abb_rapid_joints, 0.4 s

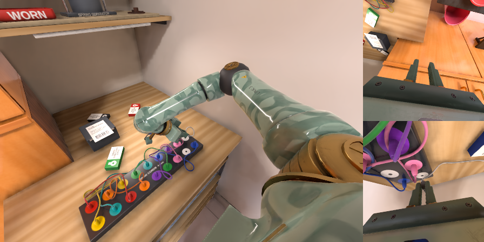R joints 102 41 -113 105 127 -143 -140, 465 -340 62, -8 -70 -71, 99 -12 1, 10. L joints 128 62 -85 123 127 -113 98, 486 267 322, 50 0 -87, -1 100 0, 26. Torso joints 252. Base. Head -42 41. Camera 165 -56 494, 56 -50 -66, -67 -74 0
T_ROB_R: MoveAbsJ [102.1,40.7,-113.4,105.4,127.3,-143.4,-140.5], vmax, fine, tool0;
T_ROB_R: g_MoveTo 10.4;
T_ROB_L: MoveAbsJ [127.9,62.1,-84.9,122.9,126.9,-113.2,98.2], vmax, fine, tool0;
T_ROB_L: g_MoveTo 25.7;
Set_torso [252.2];
Set_base [0.0,0.0,0.0];
Set_head [-42.0,41.2];

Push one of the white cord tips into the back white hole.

T_ROB_R: MoveAbsJ [100.3,40.4,-112.6,104.4,125.8,-142.7,-141.3], vmax, fine, tool0;
T_ROB_R: g_MoveTo 0.0;
